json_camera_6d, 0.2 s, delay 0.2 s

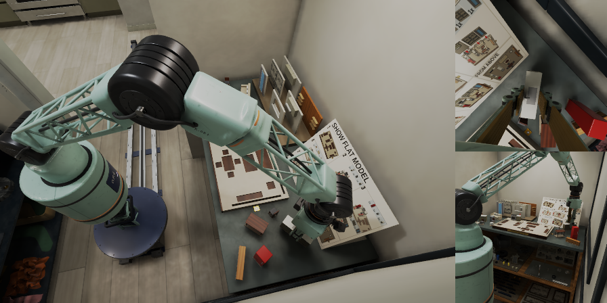R 265 292 837, 1 54 84, -66 64 -40, 36. Base. Camera 949, -1 -54 -84
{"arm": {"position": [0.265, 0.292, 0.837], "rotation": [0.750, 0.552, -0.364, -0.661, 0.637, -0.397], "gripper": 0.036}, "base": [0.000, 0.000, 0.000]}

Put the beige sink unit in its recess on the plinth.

{"arm": {"position": [0.229, 0.212, 0.811], "rotation": [0.776, 0.530, -0.343, -0.631, 0.658, -0.410], "gripper": 0.028}, "base": [0.000, 0.000, 0.000]}
